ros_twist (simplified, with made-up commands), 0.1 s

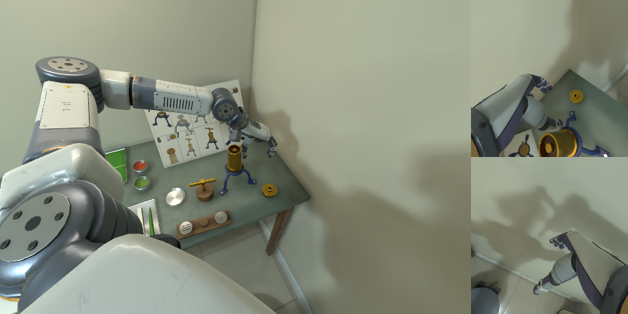R 290 -200 516, 0 0 -100, 87 -50 0, 96, tips 15 -12 123, 21 106 124, 4 106 125, -13 107 122, -28 104 102. L 522 283 195, 2 0 -100, -73 69 -1, 72, tips 15 -3 125, 24 -90 125, 6 -90 125, -10 -41 65, -22 -40 59. Base. Head 39 47. Camera 112 49 686, 53 42 -74, 62 -78 0

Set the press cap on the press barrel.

right_twist: {linear: {x: 0.000, y: 0.000, z: 0.000}, angular: {x: 0.00, y: 0.00, z: 0.00}}
right_gripper: {position: 0.096}
right_thumb: {thumb_x: 0.000, thumb_y: 0.000, thumb_z: 0.000}
right_index: {index_x: 0.000, index_y: 0.000, index_z: 0.000}
right_middle: {middle_x: 0.000, middle_y: 0.000, middle_z: 0.000}
right_ring: {ring_x: 0.000, ring_y: 0.000, ring_z: 0.000}
right_little: {little_x: 0.000, little_y: 0.000, little_z: 0.000}
left_twist: {linear: {x: 0.033, y: -0.112, z: -0.141}, angular: {x: -0.02, y: 0.05, z: 0.63}}
left_gripper: {position: 0.071}
left_thumb: {thumb_x: 0.000, thumb_y: 0.000, thumb_z: 0.000}
left_index: {index_x: 0.000, index_y: 0.000, index_z: 0.000}
left_middle: {middle_x: 0.000, middle_y: 0.000, middle_z: 0.000}
left_ring: {ring_x: 0.000, ring_y: 0.000, ring_z: 0.000}
left_little: {little_x: 0.000, little_y: 0.000, little_z: 0.000}
cmd_vel: {linear: {x: 0.000, y: 0.000}, angular: {z: 0.00}}
head: {pan: 0.00, tilt: 0.00}
